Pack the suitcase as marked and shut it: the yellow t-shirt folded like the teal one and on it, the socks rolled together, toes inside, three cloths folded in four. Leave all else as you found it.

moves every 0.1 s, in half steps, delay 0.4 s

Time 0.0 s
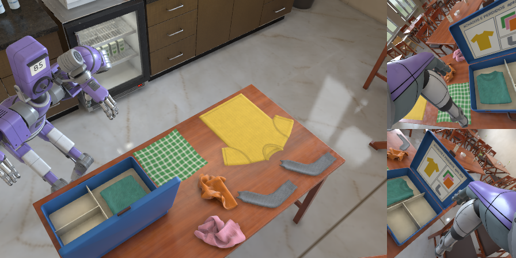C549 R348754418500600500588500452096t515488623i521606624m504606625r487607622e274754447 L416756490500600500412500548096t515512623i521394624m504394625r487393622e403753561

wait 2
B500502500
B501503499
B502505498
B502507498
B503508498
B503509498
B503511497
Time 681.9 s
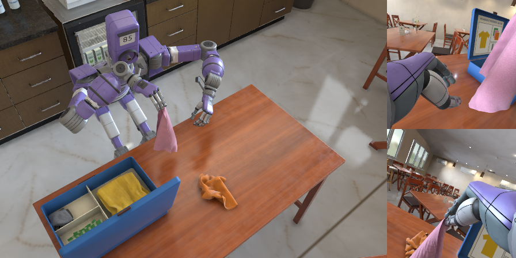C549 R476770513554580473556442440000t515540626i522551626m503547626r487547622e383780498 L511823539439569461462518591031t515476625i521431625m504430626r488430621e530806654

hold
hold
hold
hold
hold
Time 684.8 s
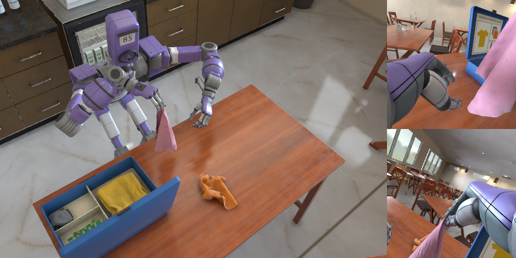C549 R475769513558580485568443454000t515540626i522551626m503547626r487547622e376786497 L509822536437569464464515592040t515481625i521426625m504426626r488425621e531806650

R495498496501472498500 L491496485503502503500e503494482
R497498497501470498500 L492496484501502503500e503496482
R496502494500470500500 L492500484503502503500
R496500494500470500500 L492498484503502503500
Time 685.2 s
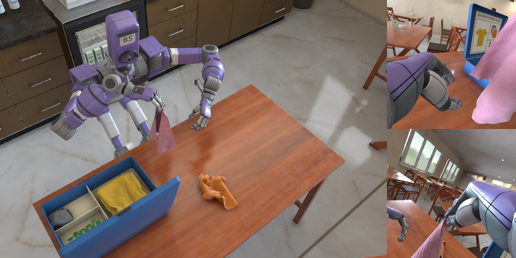C549 R474770513559581499577443471000t514540626i522551626m503547626r487547622e371790496 L507822533436569467465511593040t515481625i521426625m504426626r488425621e532806645

R497498497500470500500 L491498485503504503500
R497500497500470500500 L491498485
R498500495500470500500 L491498485504502501500
R498500495500472500500 L491498485504502501500
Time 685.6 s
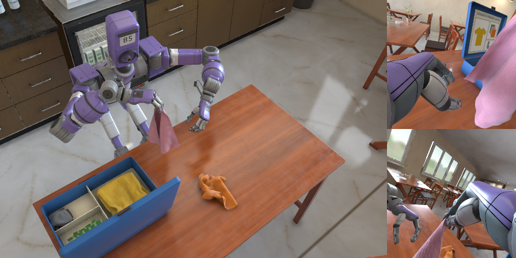C549 R473769512559580512581443488000t514541626i522550626m503547626r487547622e370794496 L505821529433568470466509594040t515481625i521426625m504426626r488425621e533805641

R497500497500472500500 L492498484503502503500
R497500497500470500500 L492498484
R497500497500470500500 L491498485501502503500
R497500497500470500500 L491498485503502503500
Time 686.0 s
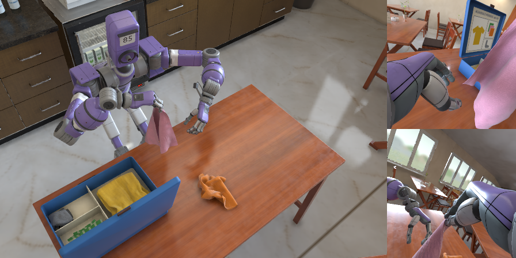C549 R472769512555580524582443504000t514541626i522550626m503548626r487547622e374797495 L504821527432568472468506595040t515481625i521426625m504426626r488425621e533805637

R499500497500470500500 L491498485504502501500
R500500496500470500500 L492498484504502501500
R499498497500472500500 L493498486503502503500
R498498499500478500500 L492498488501502503500
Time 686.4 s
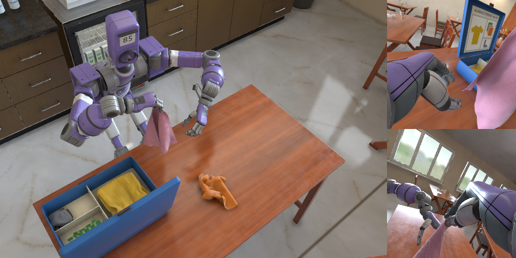C549 R471769512549580535579442522000t513541626i522550626m503548627r487547622e380799495 L501820523430567475469504595040t515481625i521426625m504426626r488425621e533805633

R498500499499484502500 L495498491502502501500
R498500499499492502500
R500500500
hold
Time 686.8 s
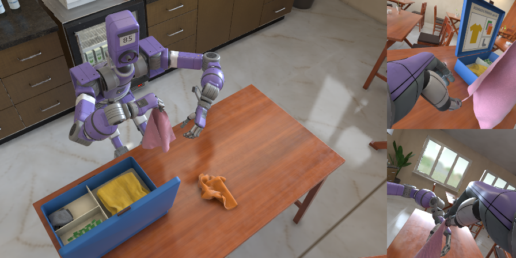C549 R471769511539580546571442540000t513541626i522550626m503548627r487547622e390799496 L499820520428566478471501596040t515481625i521426625m504426626r488425621e533805627

hold
hold
hold
R501500498
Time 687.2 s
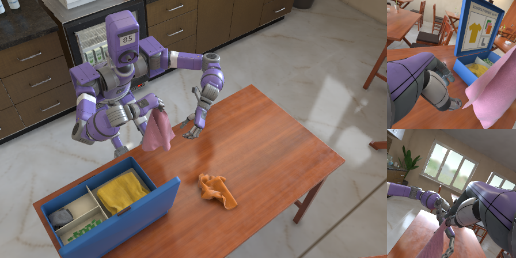C549 R470769511537580547570443543000t513541626i522550626m503548627r487547622e392798496 L499820520428566479472500596040t515481625i521426625m504426626r488425621e533805627

hold
hold
hold
hold
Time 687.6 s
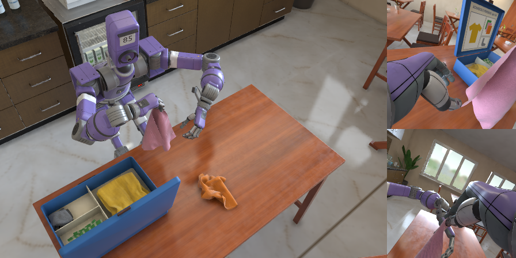C549 R470769511537580547570443543000t513541626i522550626m503548627r487547622e392798496 L499820520428566479472500596040t515481625i521426625m504426626r488425621e533805627

hold
hold
hold
hold
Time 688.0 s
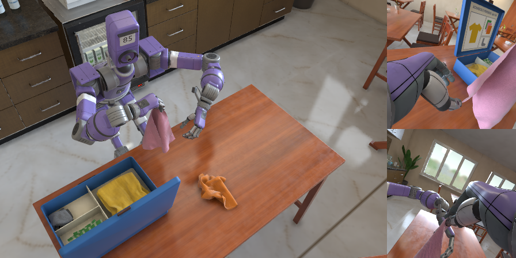C549 R470769511537580547570443543000t513541626i522550626m503548627r487547622e392798496 L499820520428566479472500596040t515481625i521426625m504426626r488425621e533805627

hold
hold
hold
hold
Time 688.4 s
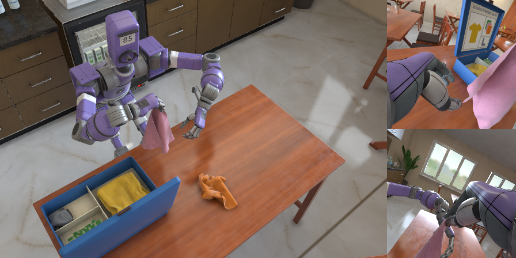C549 R470769511537580547570443543000t513541626i522550626m503548627r487547622e392798496 L499820520428566478472500596040t515481625i521426625m504426626r488425621e533805627

hold
L492506503496494500500
L485514509489486500500
L480520513486480498500
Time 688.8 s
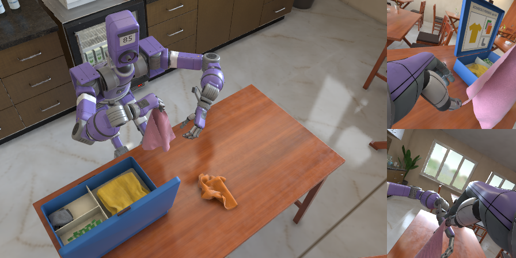C549 R470769511537580547570443543000t513541626i522550626m503548627r487547622e392798496 L499820520428566479472500596040t515481625i521426625m504426626r488425621e533805627

L475520514481476499500
L473522513481476499500
L472520510481478499500
L476518505483480500500
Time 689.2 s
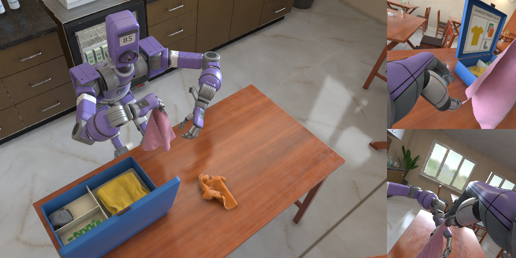C549 R471769511537580547570443543000t513541626i522550626m503548627r487547622e392798496 L497822521431565468463507593040t515481625i521426625m504426626r488425621e533806632

L481514499485482500500
L486514492
L487514488
L490512487498498499500
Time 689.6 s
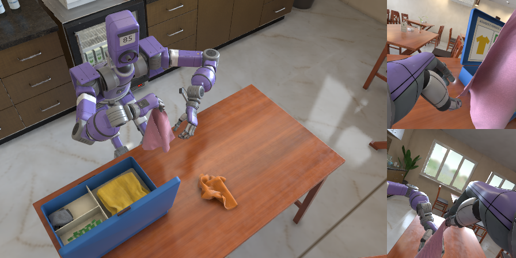C549 R470769511537580547570443543000t513541626i522550626m503548627r487547622e392798496 L491826522439559448448520583040t515481625i521426625m504426626r488425621e533810638

L489514489
L487512488500500500500
L488510487
L492508488
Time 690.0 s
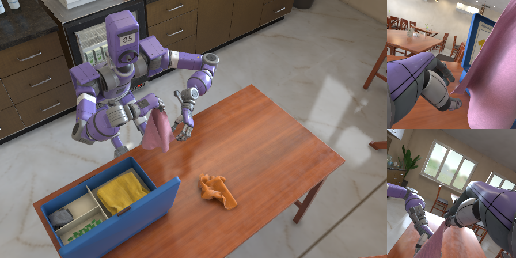C549 R470769511537580547570443543000t513541626i522550626m503548627r487547622e392798496 L488829520441557442444523580040t515481625i521426625m504426626r488425621e532815636

L493506491
hold
hold
hold
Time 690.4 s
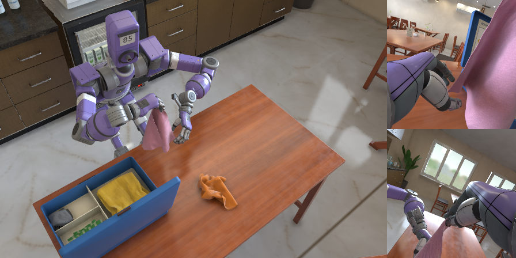C549 R470769511537580547570443543000t513541626i522550626m503548627r487547622e392798496 L486831518441557442444523580040t515481625i521426625m504426626r488425621e532817633

hold
Lt500496500i500501500m500502500r500501500
Lt500493500i500504500m500506500r500505500
hold
Lt500494500i500504501m500506500r500504500
Lt500495500i500504501m500506500r500504500
Lt500495500i500505500m500506500r500504500
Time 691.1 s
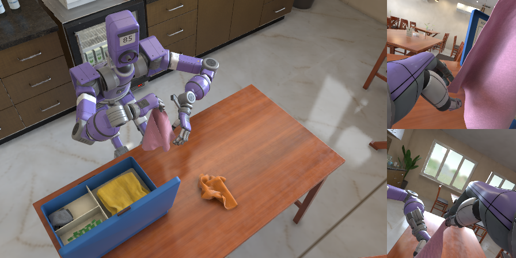C549 R470769511537580547570443543000t513541626i522550626m503548627r487547622e392798496 L485832517441557442444523580038t515479625i521426625m504427626r488426621e532818632

Lt500495500i500508500m500506500r500504500
Lt500495500i500508500m500506500r500504500
Lt500495500i500507500m500506500r500504500
Lt500495499i500508499m500506499r500504500
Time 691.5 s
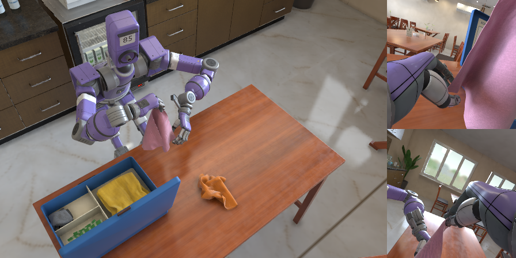C549 R470769511537580547570443543000t513541626i522550626m503548627r487547622e392798496 L485832517441557442444523580024t515472625i521431626m504435626r488431621e532818632

Lt500495499i500508499m500506499r500504500
Lt500495500m500506500r500504500
Li500505500m500505500r500504500
Lt500497500i500504500r500504500
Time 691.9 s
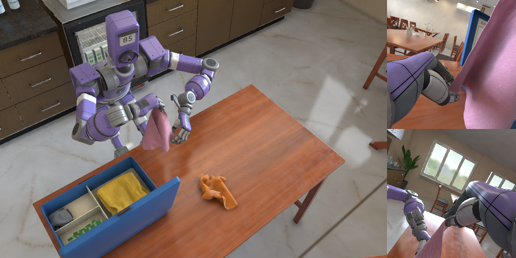C549 R470769511537580547570443543000t513541626i522550626m503548627r487547622e392798496 L485832517441557442444523580012t515467625i521439626m504441626r488436621e532818632

Lt500495500i500505500m500506500r500504500
Lt500494500i500506499r500504500
Lt500493499r500505500
Lt500492498i500505498m501504498r500508500
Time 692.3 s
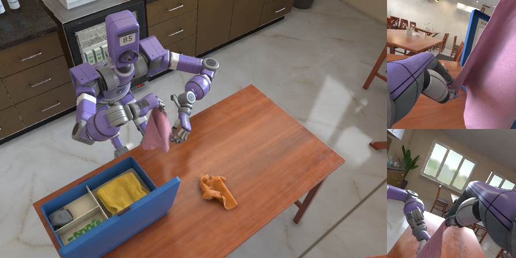C549 R470769511537580547570443543000t513541626i522550626m503548627r487547622e392798496 L485832517441557442444523580000t515462625i521447626m504448626r488441621e532818632

Lt500488496i499508498m501505497r500508500
Lt501484494i499510496m501507496
Lt501484494
Lt501483494
